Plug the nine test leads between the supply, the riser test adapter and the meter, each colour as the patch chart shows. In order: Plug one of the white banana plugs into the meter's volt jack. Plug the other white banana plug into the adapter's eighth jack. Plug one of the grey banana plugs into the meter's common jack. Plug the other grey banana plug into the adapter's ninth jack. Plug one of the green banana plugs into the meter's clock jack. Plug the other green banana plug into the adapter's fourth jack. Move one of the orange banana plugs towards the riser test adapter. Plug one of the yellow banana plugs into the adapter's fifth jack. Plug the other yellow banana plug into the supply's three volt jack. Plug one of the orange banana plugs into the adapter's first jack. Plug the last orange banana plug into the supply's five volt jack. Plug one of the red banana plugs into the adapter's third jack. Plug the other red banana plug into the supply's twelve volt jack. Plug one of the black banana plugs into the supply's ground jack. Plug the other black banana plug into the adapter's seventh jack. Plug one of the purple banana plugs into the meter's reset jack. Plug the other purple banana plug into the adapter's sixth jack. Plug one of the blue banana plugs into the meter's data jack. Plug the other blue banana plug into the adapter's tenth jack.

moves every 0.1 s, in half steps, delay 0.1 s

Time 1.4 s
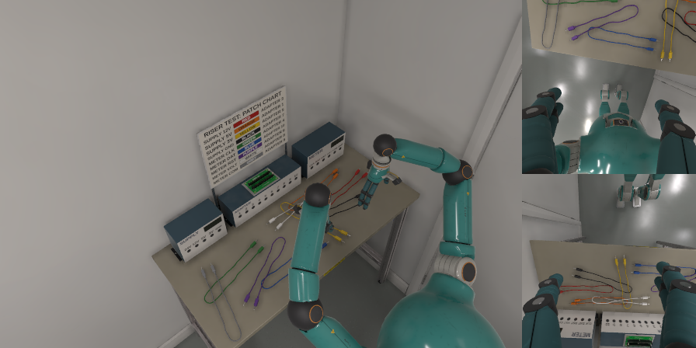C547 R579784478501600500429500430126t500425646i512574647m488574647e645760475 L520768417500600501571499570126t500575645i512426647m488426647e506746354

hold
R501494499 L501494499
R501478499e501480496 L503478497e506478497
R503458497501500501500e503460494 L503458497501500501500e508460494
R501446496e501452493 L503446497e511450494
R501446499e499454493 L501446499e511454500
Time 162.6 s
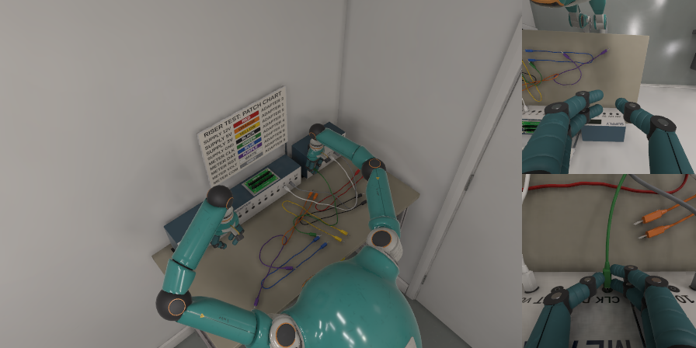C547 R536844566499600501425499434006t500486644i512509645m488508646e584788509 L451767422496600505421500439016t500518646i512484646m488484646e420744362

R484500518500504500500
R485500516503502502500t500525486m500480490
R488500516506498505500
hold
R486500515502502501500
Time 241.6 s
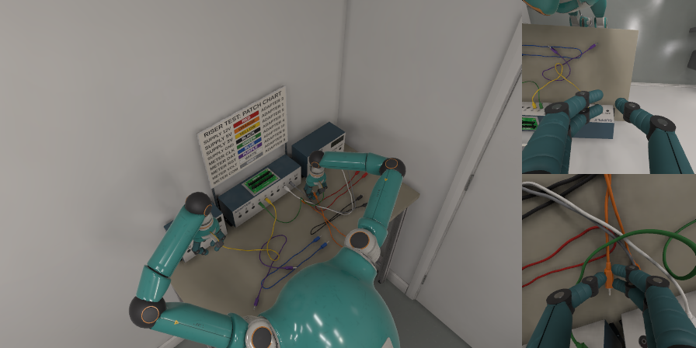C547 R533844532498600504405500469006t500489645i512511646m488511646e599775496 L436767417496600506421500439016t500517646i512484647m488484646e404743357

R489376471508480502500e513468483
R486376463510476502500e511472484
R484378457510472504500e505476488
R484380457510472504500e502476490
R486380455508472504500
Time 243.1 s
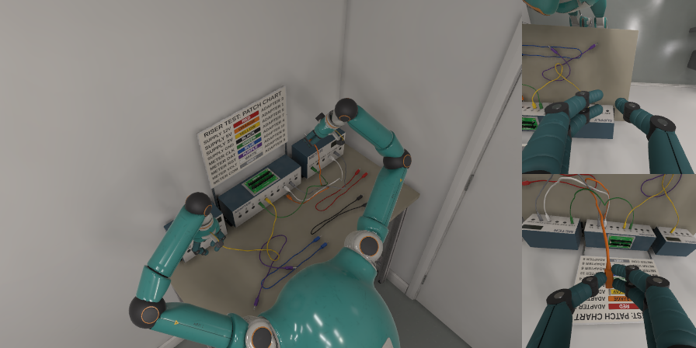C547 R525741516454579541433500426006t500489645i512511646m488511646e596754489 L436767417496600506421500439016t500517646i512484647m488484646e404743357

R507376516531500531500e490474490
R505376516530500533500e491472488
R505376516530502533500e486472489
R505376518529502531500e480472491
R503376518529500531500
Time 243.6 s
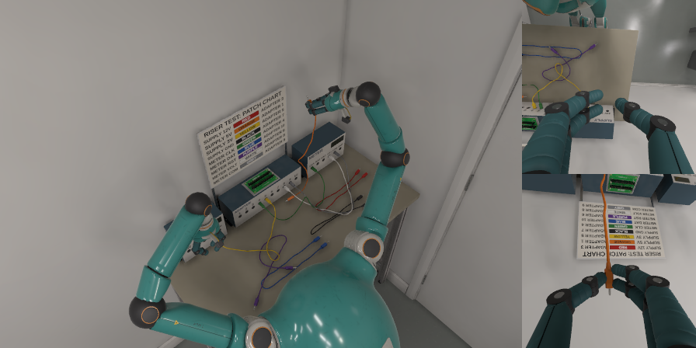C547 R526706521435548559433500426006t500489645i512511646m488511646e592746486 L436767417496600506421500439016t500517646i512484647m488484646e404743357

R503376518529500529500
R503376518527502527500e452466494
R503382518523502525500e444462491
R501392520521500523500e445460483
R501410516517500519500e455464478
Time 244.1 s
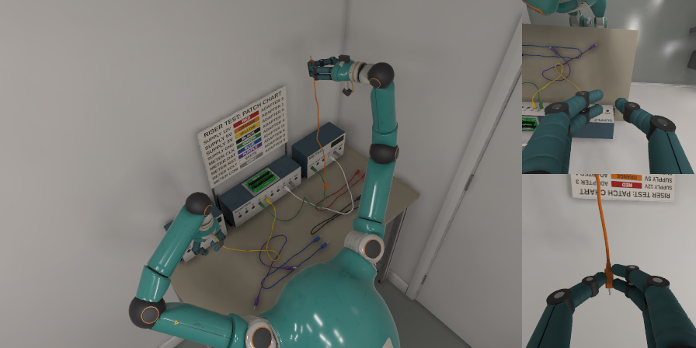C547 R527672526427517566433500426006t500489644i512511646m488511646e579736483 L436767417496600506421500439016t500517646i512484647m488484646e404743357

R499436512511502513500e467470480
R500464504508502508500e482484491
R498488502
hold
hold
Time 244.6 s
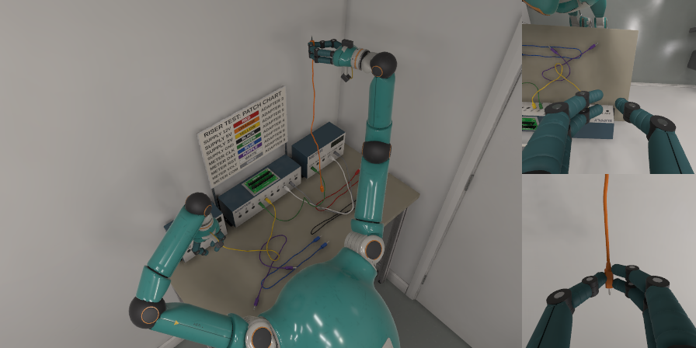C547 R527663527426509567433500426006t500489644i512511646m488511646e574732480 L436767417496600506421500439016t500517646i512484647m488484646e404743357

hold
hold
hold
hold
hold
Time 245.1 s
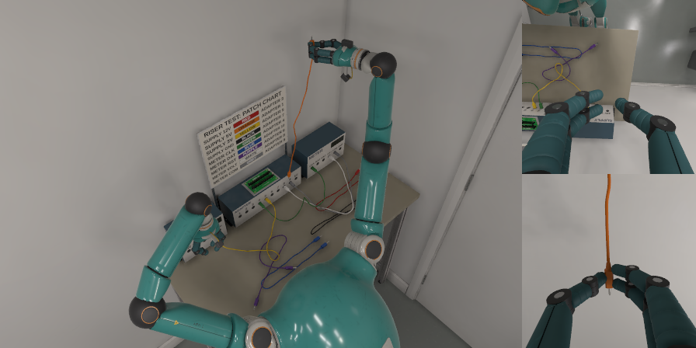C547 R527663527426508567433500426006t500489644i512511646m488511646e574732480 L436767417496600506421500439016t500517646i512484647m488484646e404743357

hold
hold
hold
hold
hold
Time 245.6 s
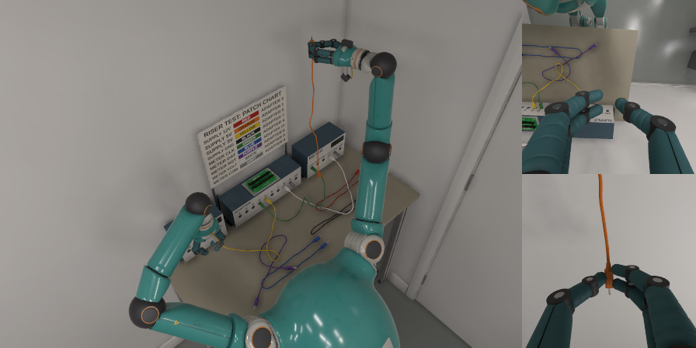C547 R527663527426508567433500426006t500489644i512511646m488511646e574732480 L436767417496600506421500439016t500517646i512484647m488484646e404743357

hold
hold
hold
hold
hold
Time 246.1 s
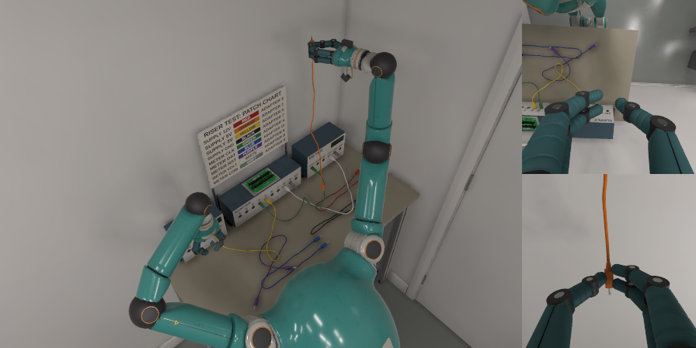C547 R527663527426508567433500426006t500489644i512511646m488511646e574732480 L436767417496600506421500439016t500517646i512484647m488484646e404743357

hold
hold
hold
hold
hold
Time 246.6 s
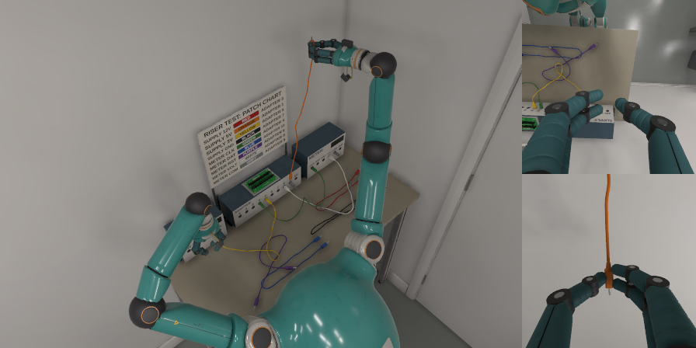C547 R527663527426508567433500426006t500489644i512511646m488511646e574732480 L436767417496600506421500439016t500517646i512484647m488484646e404743357

hold
hold
hold
hold
hold
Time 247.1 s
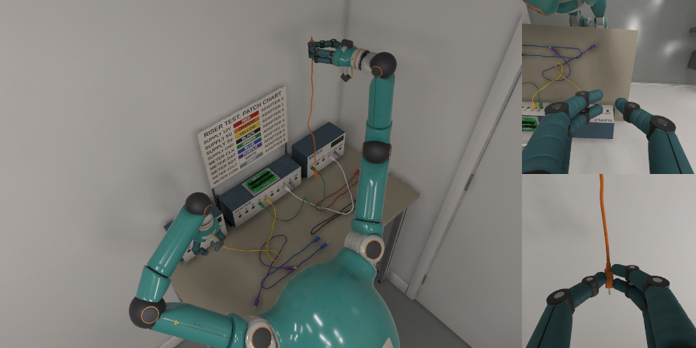C547 R527663527426508567433500426006t500489644i512511646m488511646e574732480 L436767417496600506421500439016t500517646i512484647m488484646e404743357

hold
hold
hold
hold
hold
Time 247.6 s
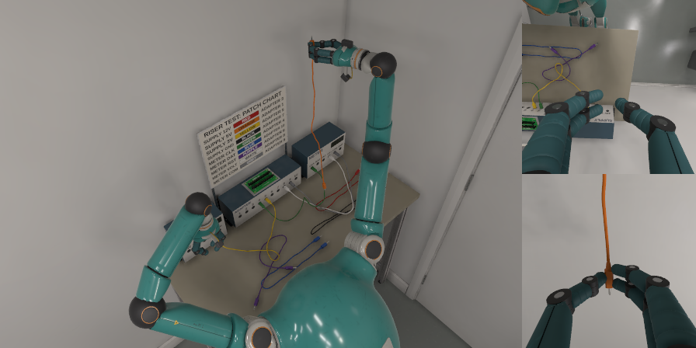C547 R527663527426508567433500426006t500489644i512511646m488511646e574732480 L436767417496600506421500439016t500517646i512484647m488484646e404743357

hold
hold
hold
hold
hold
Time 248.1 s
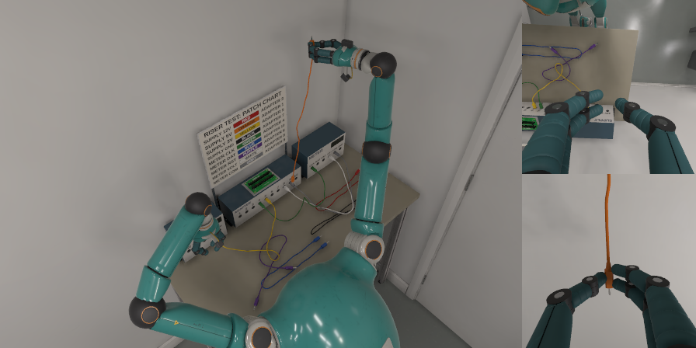C547 R527663527426508567433500426006t500489644i512511646m488511646e574732480 L436767417496600506421500439016t500517646i512484647m488484646e404743357

hold
hold
hold
hold
hold
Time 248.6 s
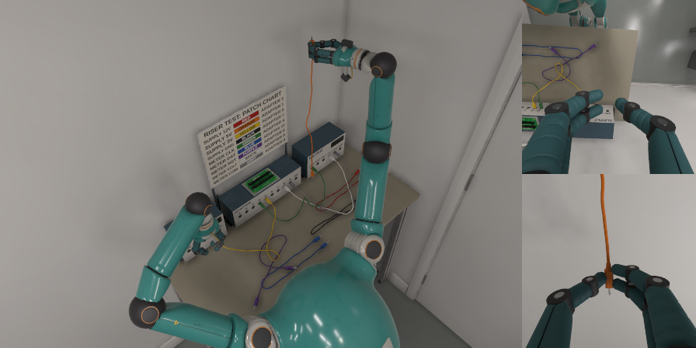C547 R527663527426508567433500426006t500489644i512511646m488511646e574732480 L436767417496600506421500439016t500517646i512484647m488484646e404743357

hold
hold
hold
hold
hold
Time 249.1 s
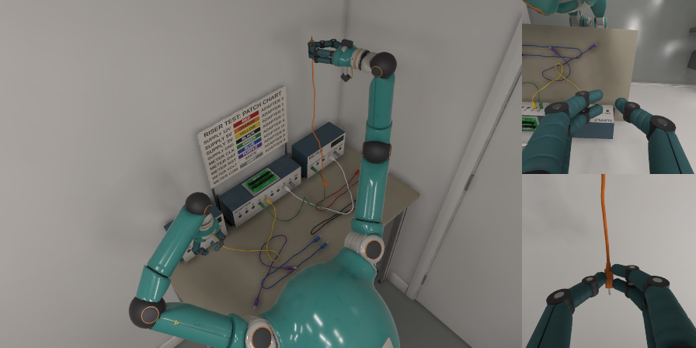C547 R527663527426508567433500426006t500489644i512511646m488511646e574732480 L436767417496600506421500439016t500517646i512484647m488484646e404743357

hold
hold
hold
hold
hold
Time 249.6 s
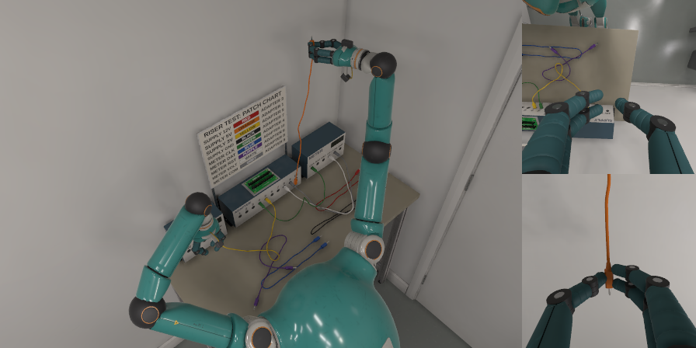C547 R527663527426508567433500426006t500489644i512511646m488511646e574732480 L436767417496600506421500439016t500517646i512484647m488484646e404743357

hold
hold
hold
hold
hold
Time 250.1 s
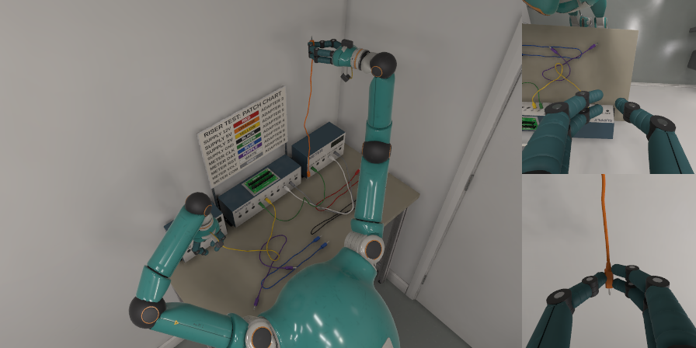C547 R527663527426508567433500426006t500489644i512511646m488511646e574732480 L436767417496600506421500439016t500517646i512484647m488484646e404743357

hold
hold
hold
hold
hold
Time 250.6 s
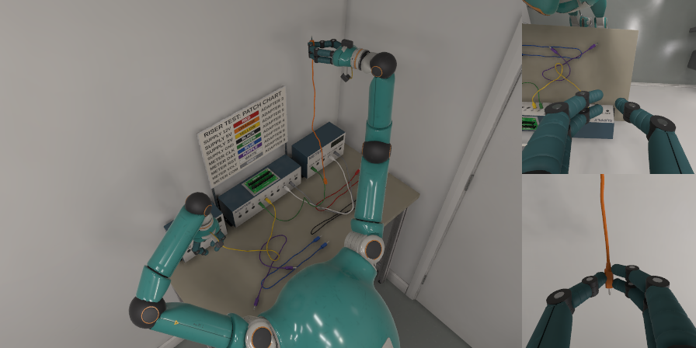C547 R527663527426508567433500426006t500489644i512511646m488511646e574732480 L436767417496600506421500439016t500517646i512484647m488484646e404743357

hold
hold
hold
hold
hold
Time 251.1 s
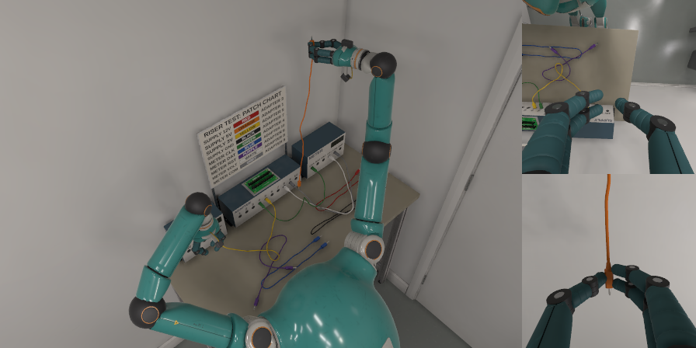C547 R527663527426508567433500426006t500489644i512511646m488511646e574732480 L436767417496600506421500439016t500517646i512484647m488484646e404743357

hold
hold
hold
hold
hold
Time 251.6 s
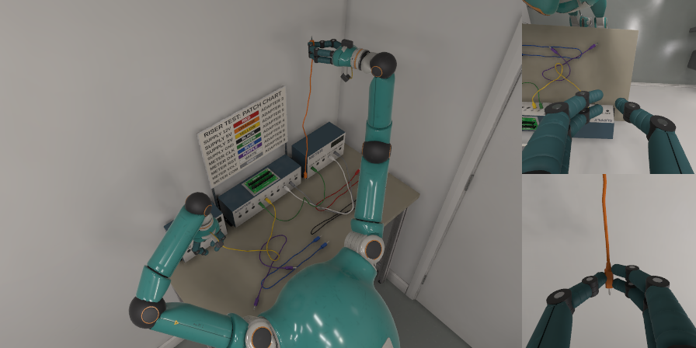C547 R527663527426508567433500426006t500489644i512511646m488511646e574732480 L436767417496600506421500439016t500517646i512484647m488484646e404743357

hold
hold
hold
hold
hold
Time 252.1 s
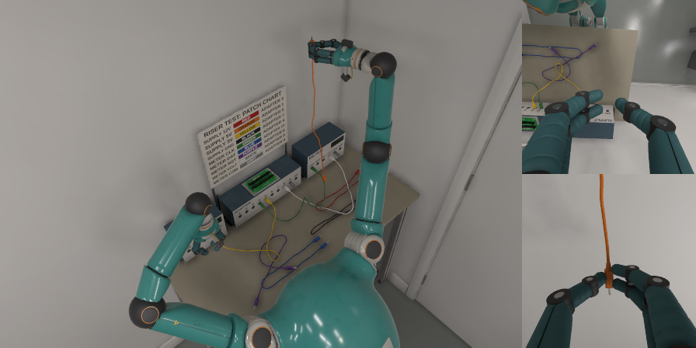C547 R527663527426508567433500426006t500489644i512511646m488511646e574732480 L436767417496600506421500439016t500517646i512484647m488484646e404743357

hold
hold
hold
hold
hold
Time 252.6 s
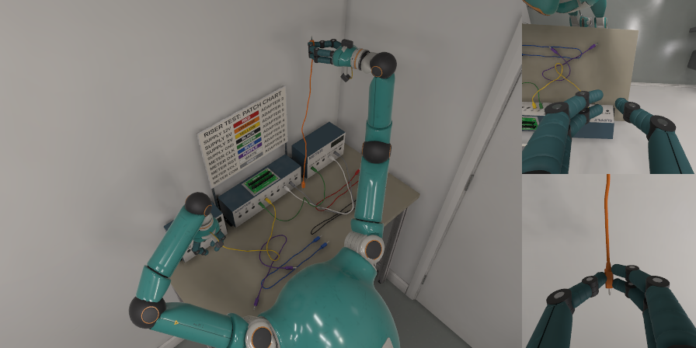C547 R527663527426508567433500426006t500489644i512511646m488511646e574732480 L436767417496600506421500439016t500517646i512484647m488484646e404743357

hold
hold
hold
hold
hold
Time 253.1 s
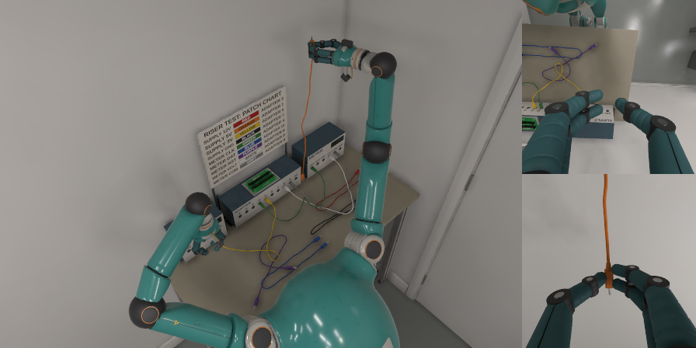C547 R527663527426508567433500426006t500489644i512511646m488511646e574732480 L436767417496600506421500439016t500517646i512484647m488484646e404743357

hold
hold
hold
hold
hold
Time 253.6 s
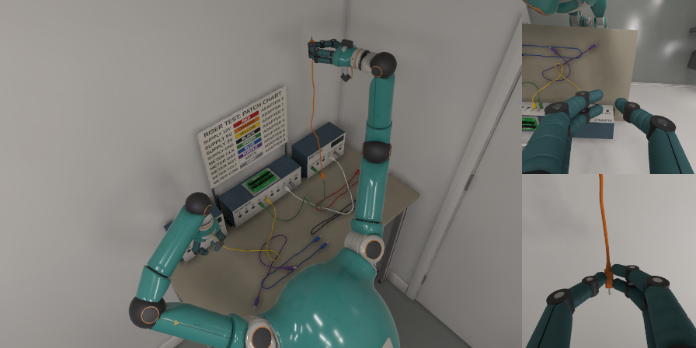C547 R527663527426508567433500426006t500489644i512511646m488511646e574732480 L436767417496600506421500439016t500517646i512484647m488484646e404743357

hold
hold
hold
hold
hold
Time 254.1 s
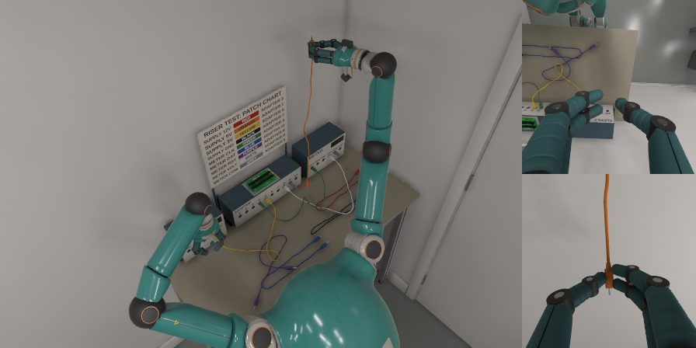C547 R527663527426508567433500426006t500489644i512511646m488511646e574732480 L436767417496600506421500439016t500517646i512484647m488484646e404743357

hold
hold
hold
hold
hold
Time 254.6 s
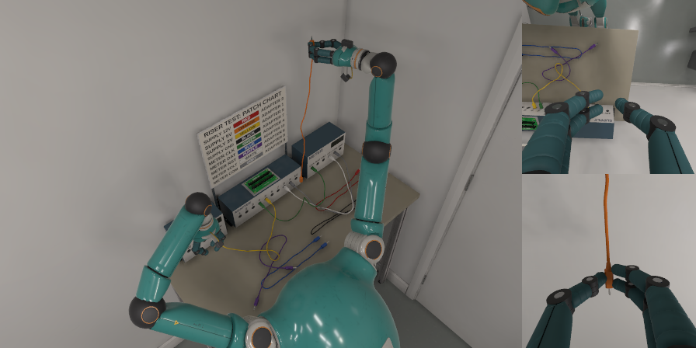C547 R527663527426508567433500426006t500489644i512511646m488511646e574732480 L436767417496600506421500439016t500517646i512484647m488484646e404743357

hold
hold
hold
hold
hold
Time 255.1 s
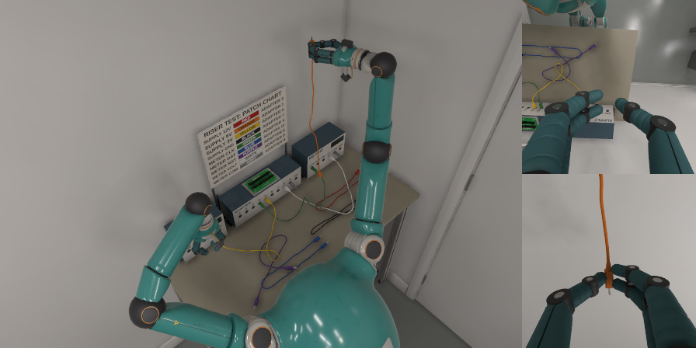C547 R527663527426508567433500426006t500489644i512511646m488511646e574732480 L436767417496600506421500439016t500517646i512484647m488484646e404743357

hold
hold
hold
hold
hold
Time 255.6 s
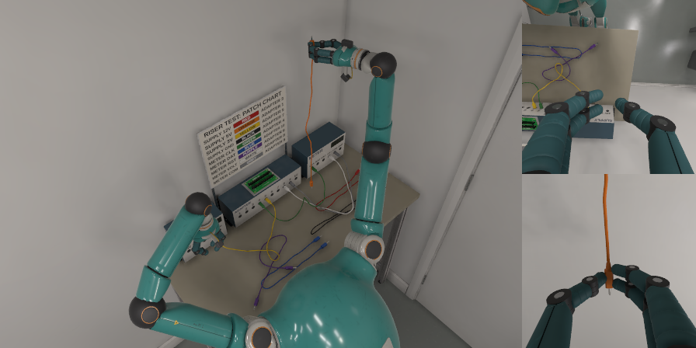C547 R527663527426508567433500426006t500489644i512511646m488511646e574732480 L436767417496600506421500439016t500517646i512484647m488484646e404743357

hold
hold
hold
hold
hold
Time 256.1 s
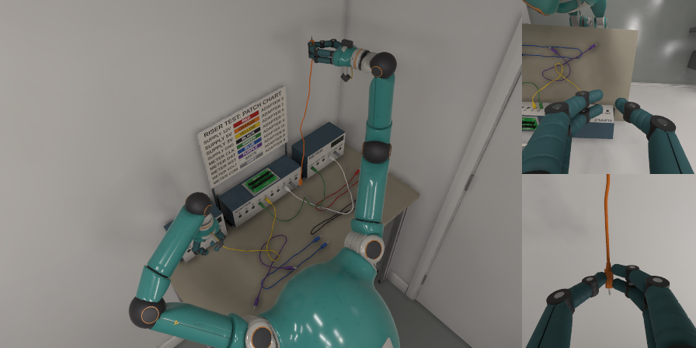C547 R527663527426508567433500426006t500489644i512511646m488511646e574732480 L436767417496600506421500439016t500517646i512484647m488484646e404743357

hold
hold
hold
hold
hold
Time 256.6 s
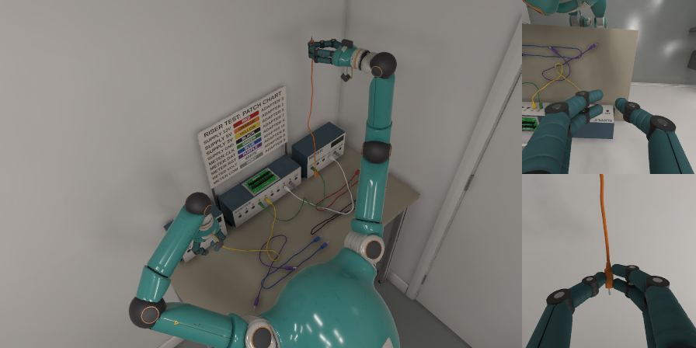C547 R527663527426508567433500426006t500489644i512511646m488511646e574732480 L436767417496600506421500439016t500517646i512484647m488484646e404743357

hold
hold
hold
hold
hold
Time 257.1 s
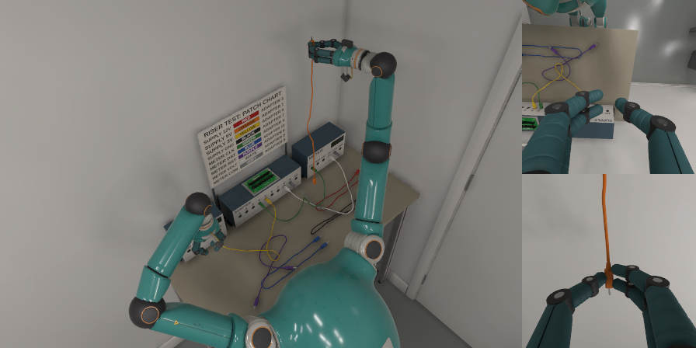C547 R527663527426508567433500426006t500489644i512511646m488511646e574732480 L436767417496600506421500439016t500517646i512484647m488484646e404743357

hold
hold
hold
hold
hold
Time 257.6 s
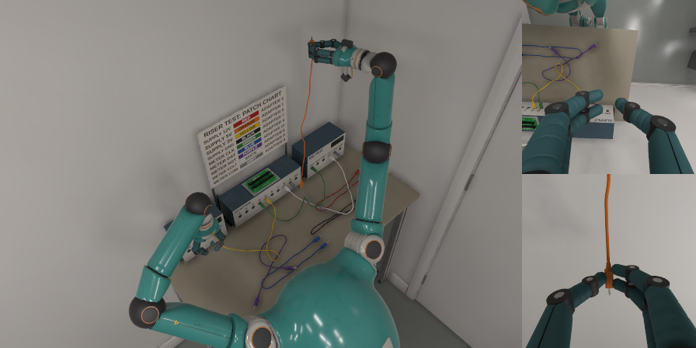C547 R527663527426508567433500426006t500489644i512511646m488511646e574732480 L436767417496600506421500439016t500517646i512484647m488484646e404743357

hold
hold
hold
hold
hold
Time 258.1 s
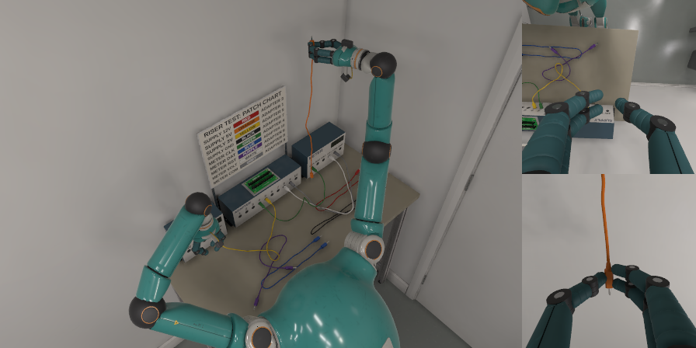C547 R527663527426508567433500426006t500489644i512511646m488511646e574732480 L436767417496600506421500439016t500517646i512484647m488484646e404743357

hold
hold
hold
hold
hold
